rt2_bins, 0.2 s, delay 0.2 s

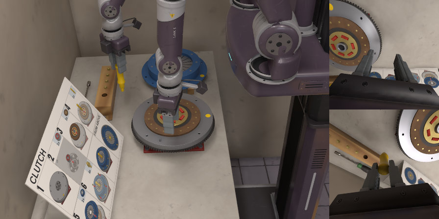R 503 -90 207, 0 0 -100, -71 70 0, 25. L 329 168 179, 1 -1 -100, 24 97 -1, 50. Base. Camera 298 1097 1023, 4 -76 -65, -100 0 -6

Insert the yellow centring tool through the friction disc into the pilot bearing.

0 90 151 129 127 128 128 213 129 142 133 128 129 131 119 128 128 128
